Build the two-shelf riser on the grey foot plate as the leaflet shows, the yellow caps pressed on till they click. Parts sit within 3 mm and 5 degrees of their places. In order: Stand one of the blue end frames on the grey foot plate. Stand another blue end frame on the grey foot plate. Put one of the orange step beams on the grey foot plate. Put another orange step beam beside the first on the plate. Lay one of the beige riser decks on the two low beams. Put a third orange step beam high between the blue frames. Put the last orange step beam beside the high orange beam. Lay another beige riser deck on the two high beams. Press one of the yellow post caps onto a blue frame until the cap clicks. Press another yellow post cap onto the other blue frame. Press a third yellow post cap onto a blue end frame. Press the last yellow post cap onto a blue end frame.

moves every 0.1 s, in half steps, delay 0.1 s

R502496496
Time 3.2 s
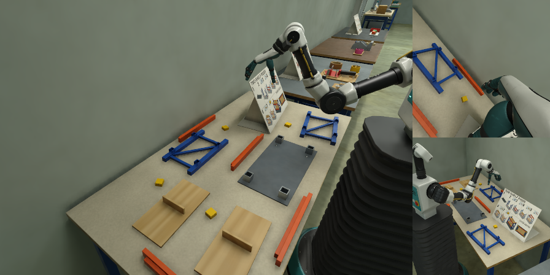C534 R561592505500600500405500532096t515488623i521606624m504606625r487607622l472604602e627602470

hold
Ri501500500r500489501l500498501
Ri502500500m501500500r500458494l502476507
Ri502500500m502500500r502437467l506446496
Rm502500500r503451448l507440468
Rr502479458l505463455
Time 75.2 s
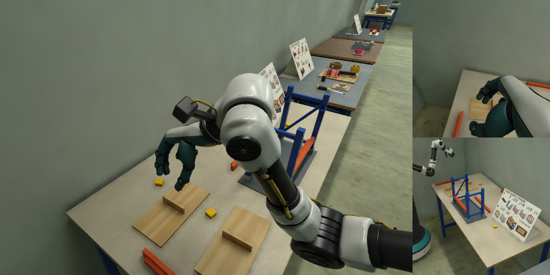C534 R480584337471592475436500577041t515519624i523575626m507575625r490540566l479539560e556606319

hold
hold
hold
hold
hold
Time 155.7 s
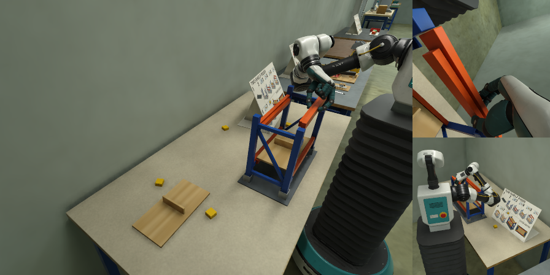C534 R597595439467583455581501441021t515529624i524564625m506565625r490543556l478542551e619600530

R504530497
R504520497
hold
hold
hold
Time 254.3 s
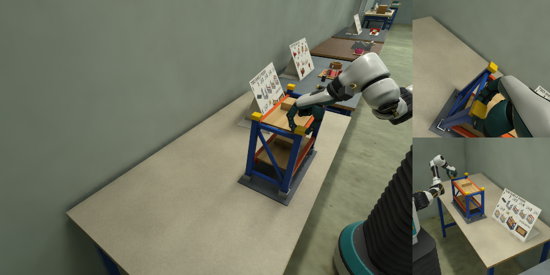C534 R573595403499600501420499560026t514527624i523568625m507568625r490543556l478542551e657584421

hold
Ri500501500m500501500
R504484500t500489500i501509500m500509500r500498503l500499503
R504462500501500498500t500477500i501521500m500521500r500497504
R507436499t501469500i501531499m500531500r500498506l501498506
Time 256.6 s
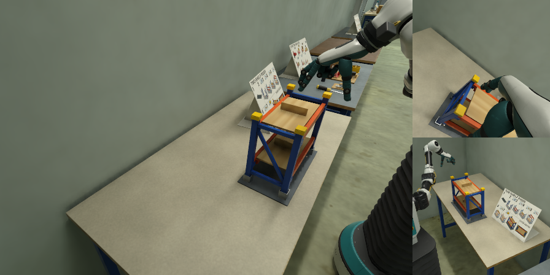C534 R579563398500600501420500560096t515488623i523604625m507606625r490540566l478539560e659561407

done
